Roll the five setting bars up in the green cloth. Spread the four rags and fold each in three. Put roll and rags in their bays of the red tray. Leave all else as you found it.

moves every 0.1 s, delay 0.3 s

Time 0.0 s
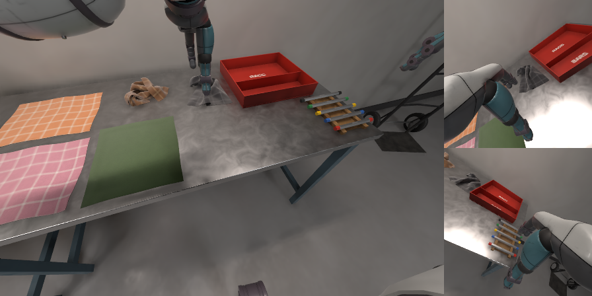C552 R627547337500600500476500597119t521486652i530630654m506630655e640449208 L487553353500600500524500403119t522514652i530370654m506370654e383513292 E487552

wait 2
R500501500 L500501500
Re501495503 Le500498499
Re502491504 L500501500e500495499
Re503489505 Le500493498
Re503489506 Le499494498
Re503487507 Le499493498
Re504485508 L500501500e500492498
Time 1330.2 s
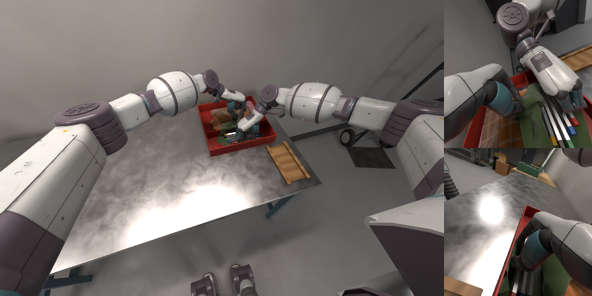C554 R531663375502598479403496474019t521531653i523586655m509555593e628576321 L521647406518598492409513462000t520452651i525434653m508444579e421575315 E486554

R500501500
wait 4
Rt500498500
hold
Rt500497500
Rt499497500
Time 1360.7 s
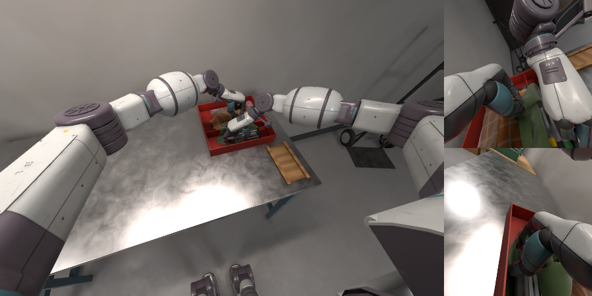C554 R518663377499600493400499501045t520513653i521603655m509555593e630575319 L521647407518598492409513462000t520452651i525434653m508444579e421575315 E486554

R500501498499499501500i500499500 L500501499
R500501498499498501500t502499500
R501501498498498500500 L499501499499500499500
R500501498498498500500 L499501500
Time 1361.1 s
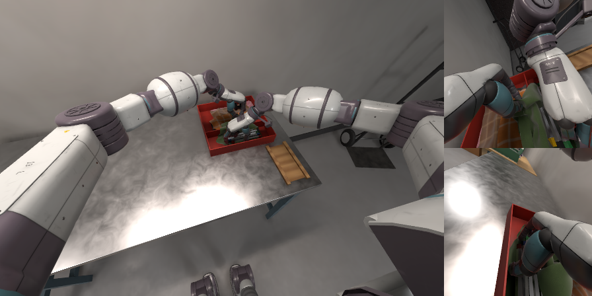C554 R518663376499600492400499500045t520514653i521604655m509555593e630575319 L521647406518598491409513462000t520452651i525434653m508444579e421576315 E486554

R500501498499498500500
R500501498499497500500t502500500e498498503 L500501500499500500500
R501501498498497500500
R501501498498497500500t503500501
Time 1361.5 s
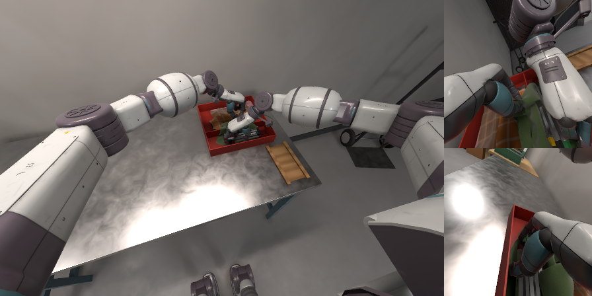C554 R518663375499600490400498497046t521513653i521603655m509555593e630576319 L521648406519598491409514461000t520452651i525434653m508444579e421576315 E486554

R501501498498497500500 L500500500
R500501497498496500500i500501500 L500501499499500500500
R500501497498496500500t502500500 L500502499
R501501497498496500500 L500501500499500499500
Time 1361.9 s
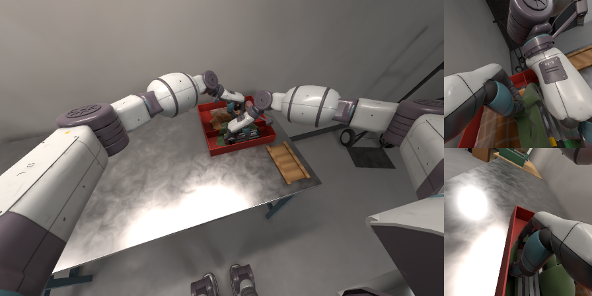C554 R518663374499599489400499493046t522513653i521603655m509555593e629575320 L521648406519598490409513461000t520452651i525434653m508444579e422576315 E486554

R501501497498496500500t501500500i500499500
R501501497497496500500t500504500i501495500m500500499 L500501500
R500501497497496500500t499507500i501491500m500499496
R500501497498496500500 L499501500499500500500
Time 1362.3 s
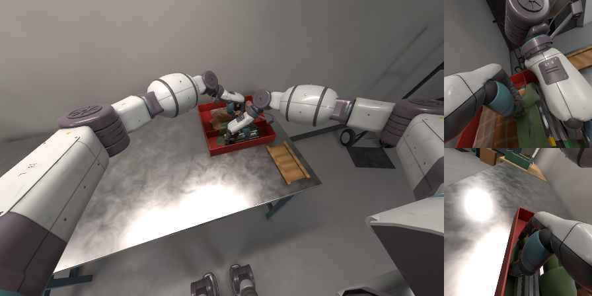C554 R519663373501599486401499487046t523513654i521604655m509555593e627576321 L521648405519597488409513461000t520452651i525434653m508444579e422577315 E486554

R500501497498495500500m500500496
R501501497497495500500t500505500m500500496
R501502497497495500500i500499500 L500501500
R500502496497495500500m500500498
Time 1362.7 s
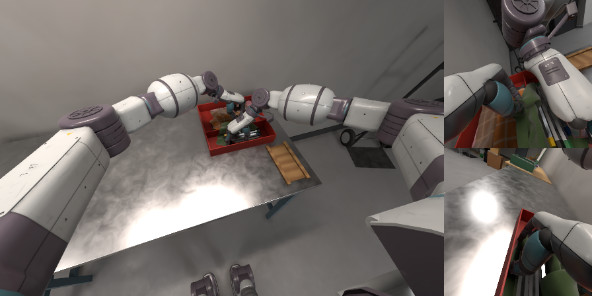C554 R519663372502599483402499481038t521516654i522596655m509554589e625576322 L521648405519597488409513461000t520452651i525434653m508444579e422577315 E486554

Rt501500500i499503500m500500507
R500502498499499500500t502496500i499507500
Rt502493500i499508500
Rt502493500i500506500
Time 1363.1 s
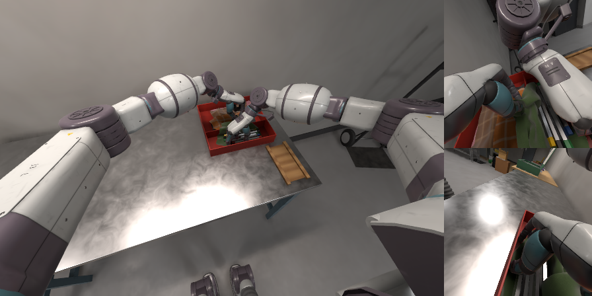C554 R519663371504598480403498474035t520518654i522594655m509554586e623577324 L521649405519597487409513461000t520452651i525434653m508444579e422578315 E486554

Rt502493500
hold
hold
hold
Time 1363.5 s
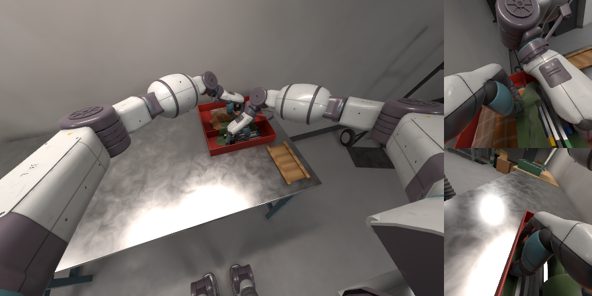C554 R519663370504598480404499473045t521513653i521602655m509554593e623577324 L521649405519597488409513461000t520452651i525434653m508444579e422578315 E486554

Rt501498499
Rt501499499
hold
Rt501500500
hold
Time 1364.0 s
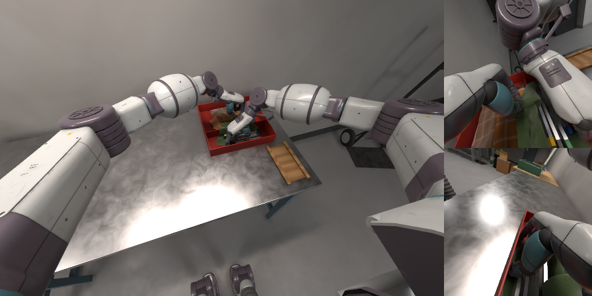C554 R519663370504598480404498473047t522511653i522603655m509554593e623577324 L521649405519597488409513461000t520452651i525434653m508444579e422578315 E486554

Rt501501501
hold
R500501500
R500501500
Rt500501500
hold
Rt500502500
hold
hold
Rt500502500 L500500500
hold
hold
Rt500502500
Rt500503500
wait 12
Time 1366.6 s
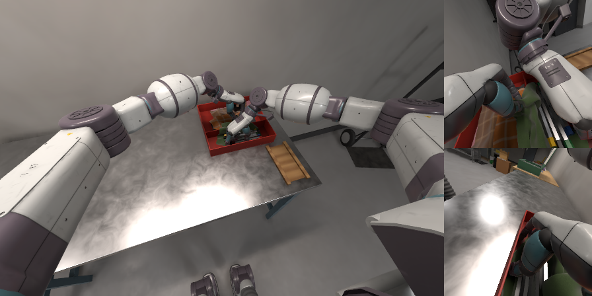C554 R519663370504598480404499473045t521513653i522603655m509554593e623577324 L521649405519597488409513461000t520452651i525434653m508444579e422578315 E486554

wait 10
Rt501502500
hold
hold
hold
Rt502501501
hold
hold
Rt502501500
hold
Rt503501500
Rt503501500
hold
hold
hold
hold
hold
Rt503500499
hold
Rt502500499
hold
hold
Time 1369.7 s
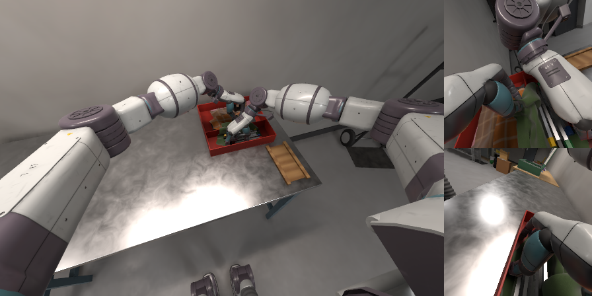C554 R519663370504598480404499473045t523513653i522603655m509554593e623577324 L521649405519597488409513461000t520452651i525434653m508444579e422578315 E486554

Rt502500501
hold
hold
hold
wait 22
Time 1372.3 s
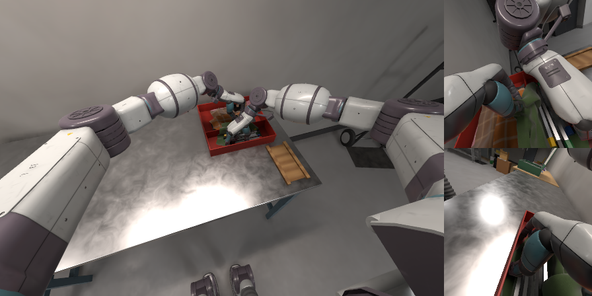C554 R519663370504598480404498473046t523513653i522603655m509554593e623577324 L521649405519597488409513461000t520452651i525434653m508444579e422578315 E486554

R500497500501500499500t502497500i500503500
R500492501502501498500t502493500i500507500
R500486502503501497500t502488500i500510500
R500483502503501497500t501484500i500511500e504486502
R500482502503501497500t500482499i500511500
R500483503503501496500t499486499i500511500
R500486502503501497500t497492499i500510499
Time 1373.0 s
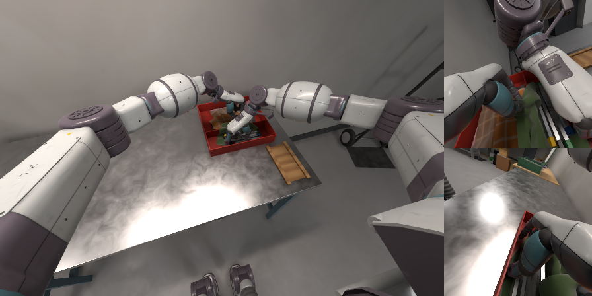C554 R519660371507598482404502474055t524507653i521609655m509554593e624575324 L521649405519597487409513461000t520452651i525434653m508444579e422577315 E486555

R500490502502501498500t497496499i500509498
R500493500501503497500t498498499
R500496499501505496500
R500496499502508495500
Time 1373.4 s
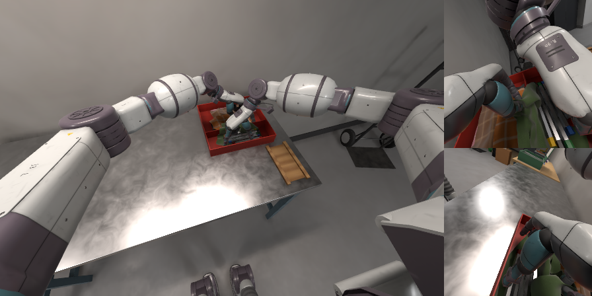C554 R519653372511598486403508475081t523488652i521624654m509554593e625570325 L521649405519597487409513461000t520452651i525434653m508444579e422578315 E486554

R500496499503510494500
R500495498503511492500
R500495497503512491500
R499495498503513491500e501488503
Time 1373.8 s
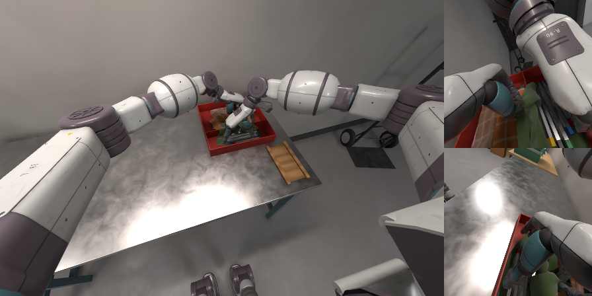C554 R520651372515598487403512480085t521486652i521629653m509554593e626568325 L521649405519597487409513461000t520452651i525434653m508444579e422578315 E486554

R499494498504514491500e500488504
R498495498503514491500e498490504
R498495498503513492500
R497495499503512492500
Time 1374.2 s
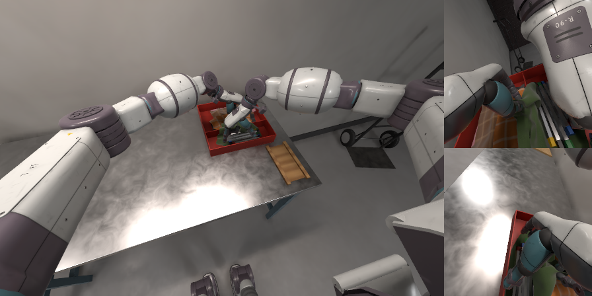C554 R520648371525596488403525500086t521486651i521630653m509554593e626564326 L521649405519597487409513461000t520452651i525434653m508444579e422578315 E486554

R497497498503511493500
R498498498502510494500
R498498499502508495500
R499500499501506496500
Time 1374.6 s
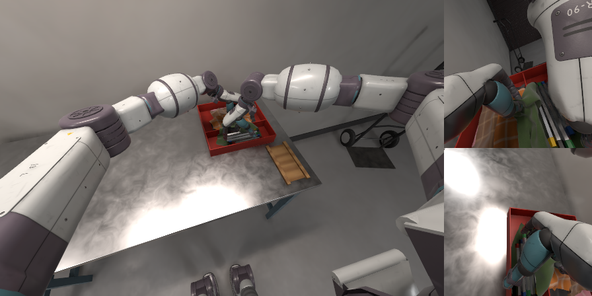C554 R520647370533593486408535518086t521486651i521630653m509554593e625561328 L521648406519597488409513461000t520452651i525434653m508444579e422578315 E486554

R499503500501505497500
R500507500500505497500
R499510499500504498500
R499511499500504498500
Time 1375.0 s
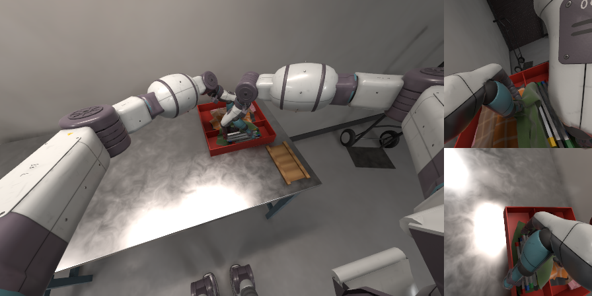C554 R519646369539590484415543532086t521486651i521630653m509554593e623560329 L521649405519597487409513461000t520452651i525434653m508444579e422578315 E486554

R499511500500503498500
R500510500500502499500
R500508500500502499500
hold
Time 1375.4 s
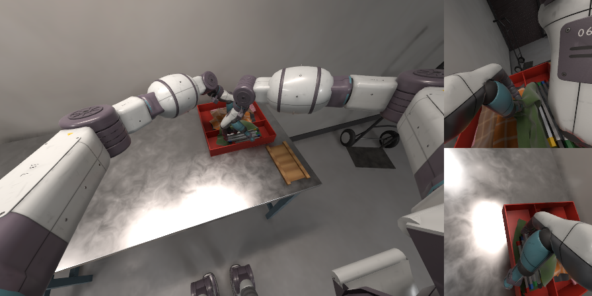C554 R519649369541589481419546537086t521486651i521630653m509554593e621562330 L521649405519597487409513461000t520452651i525434653m508444579e422578315 E486554

hold
hold
hold
hold
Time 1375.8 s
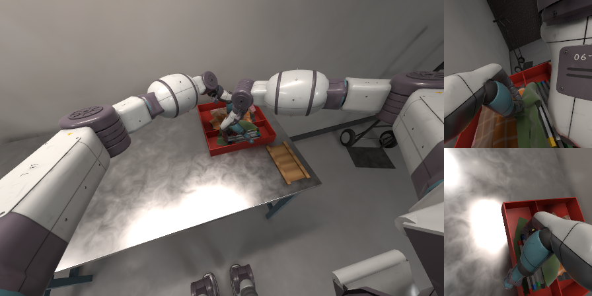C554 R519652369542588479421547540086t521486651i521630653m509554593e620563331 L521649405519597488409513461000t520452651i525434653m508444579e422578315 E486554

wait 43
R500501499
R499502499
R498503498e498498502
R498504498
R499504498
R499504499
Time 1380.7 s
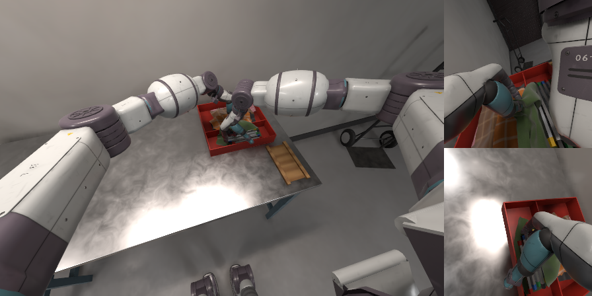C554 R519653369542588480421547540086t521486651i521630653m509554593e620564331 L521649405519597488409513461000t520452651i525434653m508444579e422578315 E486554

R499503500
R500503500
R500503500
R500503500
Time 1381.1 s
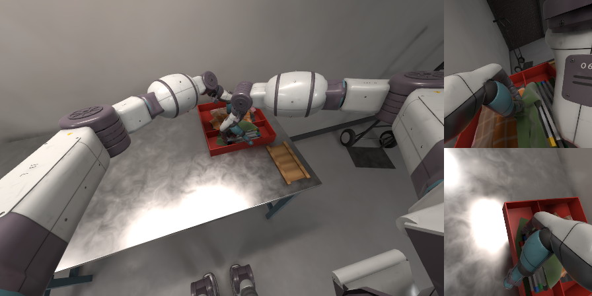C554 R518654368542588480421547540086t521486651i521630653m509554593e619563331 L521649405519597488409513461000t520452651i525434653m508444579e422578315 E486554

R500502500
R500502499
hold
R501502499i501501500
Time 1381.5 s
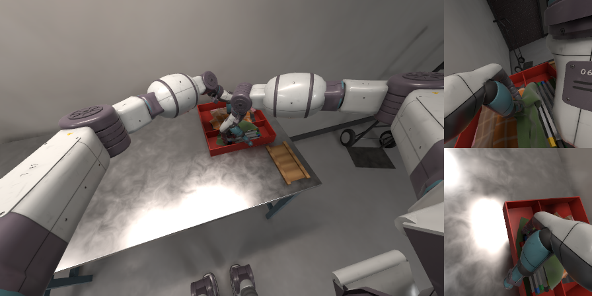C554 R518655368542588480421547540085t521486651i521629653m509554593e619564331 L521649405519597488409513461000t520452651i525434653m508444579e422578315 E486554

R501502499
R501502498
R501502497
R501502496
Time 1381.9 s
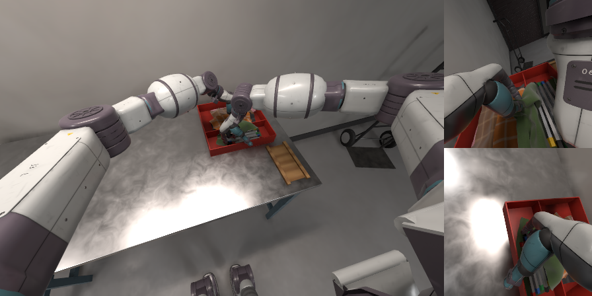C554 R518655368542589480421546540085t521486651i521629653m509554593e619564331 L521649405519597488409513461000t520452651i525434653m508444579e422578315 E486554

R501502496
R502502496i502500500
R502502495
R502502495
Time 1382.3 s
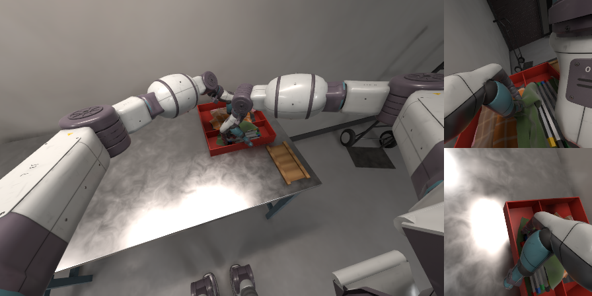C554 R518656367541589480421546540086t521486651i521630653m509554593e620564330 L521649405519597487409513461000t520452651i525434653m508444579e422578315 E486554

R502501495
R502501495i501504499
R502501495i501505498
R502501495i501506498
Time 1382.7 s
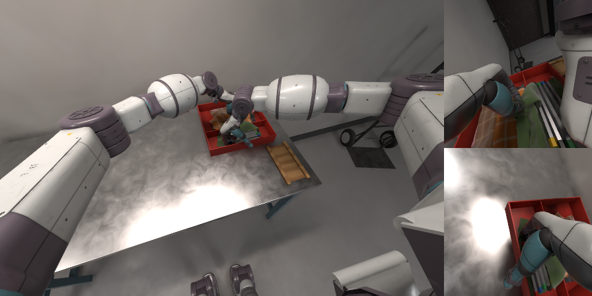C554 R519656366541589480421546540084t521486651i522627654m509554593e621564330 L521649405519597487409513461000t520452651i525434653m508444579e422578315 E486554

R502502495
R501502496
R501502496
R501502495i501503499
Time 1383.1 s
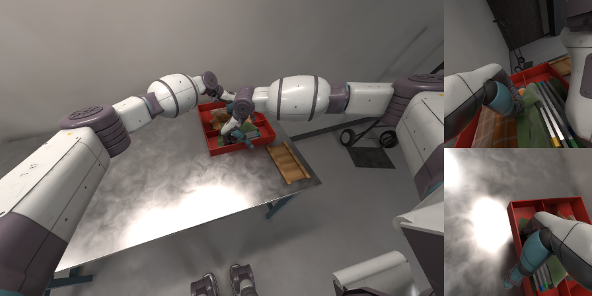C554 R519656364542589480421546540085t521486651i522628653m509554593e622564329 L521649405519597488409513461000t520452651i525434653m508444579e422578315 E486554

R502502495
R502502496
R501502496
R501502496i501501500
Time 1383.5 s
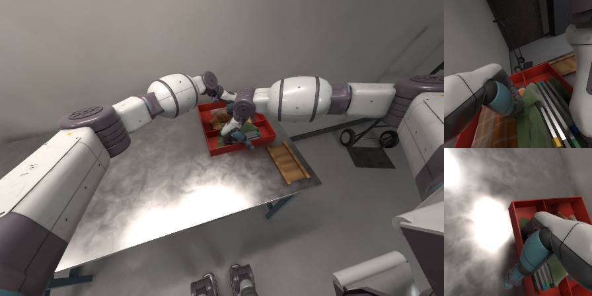C554 R520656362541589480421546540086t521486651i522630652m509554593e622564329 L521649405519597488409513461000t520452651i525434653m508444579e422578315 E486554

Ri501500500
R501502497
hold
Ri501498501
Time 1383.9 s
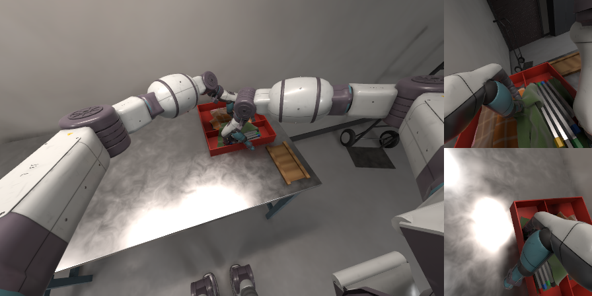C554 R520656361541589480421546540086t521486651i522631652m509554593e623564328 L521649405519597488409513461000t520452651i525434653m508444579e422578315 E486554

Ri502497501
hold
Ri502497501
R501502499
Ri501497501
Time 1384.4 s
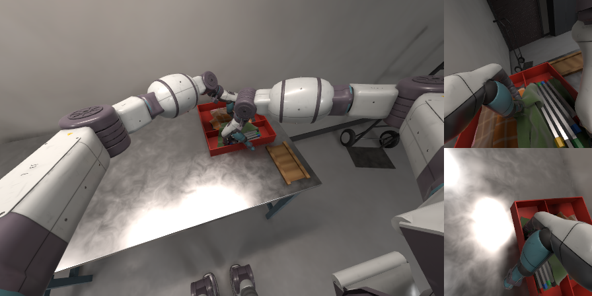C554 R520655361541589480421546540087t521486651i521632652m509554593e623564328 L521649405519597488409513461000t520452651i525434653m508444579e422578315 E486554

hold
hold
Ri501497501
hold
hold
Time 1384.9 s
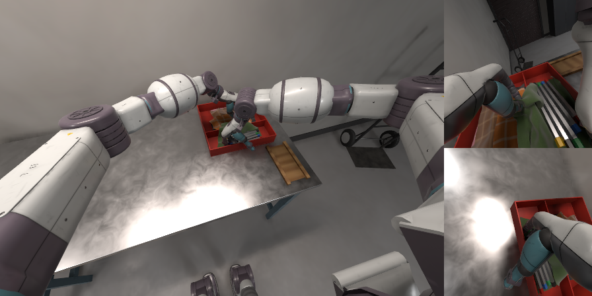C554 R520655361541589480421546540085t521486651i522629652m509554593e623564328 L521649405519597488409513461000t520452651i525434653m508444579e422578315 E486554

hold
Ri501497501
Ri501495501
Ri501494502
Ri500493502
Ri500493502
Ri500493502
Ri501494501
Ri501495501
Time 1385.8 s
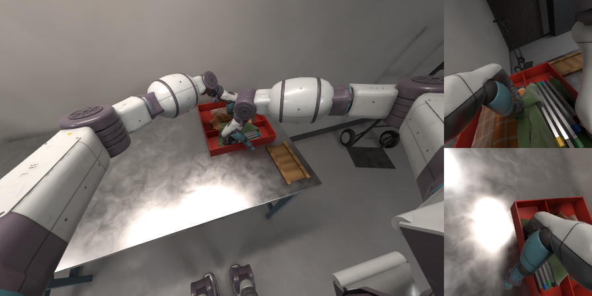C554 R520656361542589480421546540083t521486651i522625654m509554593e623564328 L521649405519597488409513461000t520452651i525434653m508444579e422578315 E486554

hold
Ri500497501
hold
hold
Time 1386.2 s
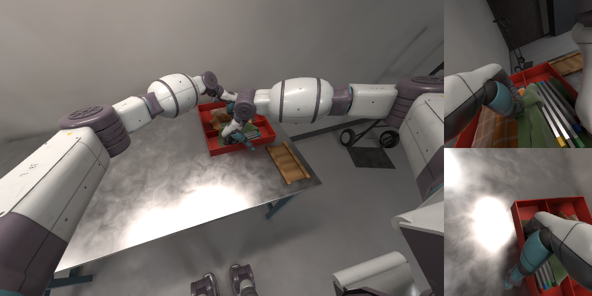C554 R520656361542589480421547540080t521486651i522618655m509554593e623564328 L521649405519597488409513461000t520452651i525434653m508444579e422578315 E486554

hold
Ri501499500
hold
Ri501500500
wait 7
Ri501500500
hold
hold
hold
hold
hold
Ri500499500
hold
hold
Ri500498501
hold
hold
Ri500499500
R500500500i501500500
R500497501i500501500
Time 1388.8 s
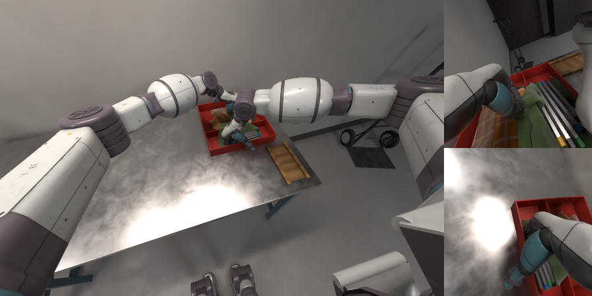C554 R520656361542588480421547540080t521486651i522618656m509554593e623564328 L521649405519597488409513461000t520452651i525434653m508444579e422578315 E486554

R500494501i500502500
R500492502i500504499
R501491502i499509498
R501491503i499509497
R501493502
